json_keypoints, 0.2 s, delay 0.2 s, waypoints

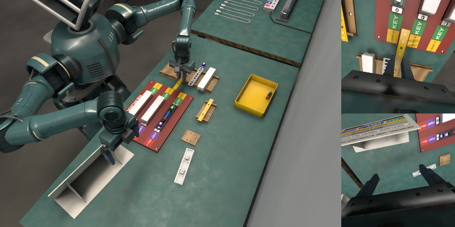R 459 -269 994, 0 0 -100, 0 100 0, 110. L 362 230 840, 0 1 -100, -100 -8 0, 17. Base. Camera 810 -506 1682, -35 50 -79, 83 56 -1
{"right": {"points": [459.5, -268.7, 1114.3, 459.4, -333.8, 994.4, 459.4, -203.8, 994.3]}, "left": {"points": [362.7, 228.6, 959.6, 343.6, 228.1, 839.7, 380.6, 231.1, 839.6]}, "base": [0.0, 0.0, 0.000]}

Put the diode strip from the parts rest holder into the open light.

{"right": {"points": [459.1, -268.2, 1114.7, 459.1, -333.2, 994.7, 459.1, -203.2, 994.7]}, "left": {"points": [380.3, 133.0, 959.6, 363.7, 131.3, 839.7, 396.1, 134.2, 839.6]}, "base": [-0.1, -0.2, 0.000]}
